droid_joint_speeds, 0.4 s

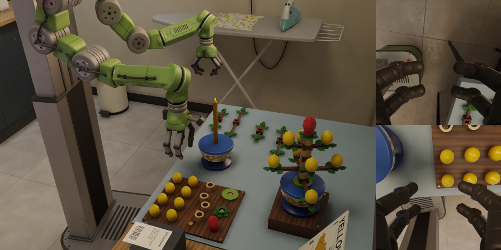R joints 12 -29 81 43 141 117 -130, 453 -273 136, -1 0 -100, -20 -98 0, 55, tips 18 -35 146, 18 35 147, -18 35 147, -18 -35 147. L joints 29 -12 36 80 132 131 -78, 408 379 104, 0 0 -100, 100 -2 0, 35, tips 18 26 131, 18 -25 130, -18 -25 131, -18 25 130. Torso joints 833. Base. Camera 783 -1328 899, -23 82 -52, 97 24 -5

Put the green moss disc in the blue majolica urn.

[-0.02, -0.08, 0.04, 0.05, -0.01, 0.01, 0.01, 0.56, 0.000, 0.000, 0.000, 0.000, 0.000, 0.000, 0.000, 0.000, 0.000, 0.000, 0.000, 0.000, 0.04, -0.02, 0.01, 0.02, 0.01, 0.00, -0.04, 0.72, 0.000, 0.000, 0.000, 0.000, 0.000, 0.000, 0.000, 0.000, 0.000, 0.000, 0.000, 0.000, 0.000, 0.177, -0.150, -0.330]
